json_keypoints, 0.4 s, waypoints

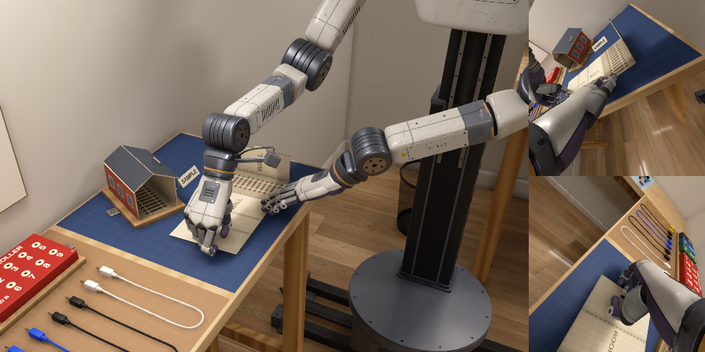R 659 -326 853, -11 -1 -99, 99 7 -11, 12, tips 17 30 107, 17 68 110, 7 44 74, -10 40 66, -22 39 60. L 477 -203 834, 1 -2 -100, -15 99 -2, 30, tips 56 -104 74, 27 -143 96, 9 -155 100, -18 -145 97, -40 -123 85. Base. Camera 1329 124 1533, -74 -39 -55, -46 89 -1
{"right": {"points": [672.3, -324.7, 971.9, 643.4, -326.8, 854.4, 674.7, -324.5, 850.9], "thumb": [17.3, 29.6, 106.6], "index": [16.9, 68.2, 109.6], "middle": [6.6, 44.1, 74.2], "ring": [-9.6, 40.1, 66.3], "little": [-21.7, 39.0, 59.6]}, "left": {"points": [475.7, -200.7, 954.3, 473.5, -178.3, 833.8, 481.2, -227.7, 834.8], "thumb": [55.7, -104.1, 74.0], "index": [26.9, -143.3, 96.5], "middle": [9.1, -154.9, 99.8], "ring": [-17.9, -144.9, 97.0], "little": [-39.6, -122.5, 85.0]}, "base": [0.0, 0.0, 0.000]}

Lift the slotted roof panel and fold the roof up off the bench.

{"right": {"points": [668.8, -326.8, 996.7, 636.4, -329.1, 880.5, 661.4, -327.3, 876.2], "thumb": [17.2, 28.8, 106.9], "index": [18.9, 56.3, 104.6], "middle": [6.6, 44.1, 74.3], "ring": [-9.7, 40.0, 66.1], "little": [-21.5, 39.1, 59.6]}, "left": {"points": [478.5, -204.3, 936.7, 473.9, -176.6, 818.7, 479.4, -211.4, 815.6], "thumb": [56.1, -103.4, 74.7], "index": [27.0, -144.2, 96.5], "middle": [5.8, -125.0, 123.8], "ring": [-17.9, -144.8, 97.1], "little": [-39.8, -122.8, 85.6]}, "base": [0.0, -0.1, 0.000]}
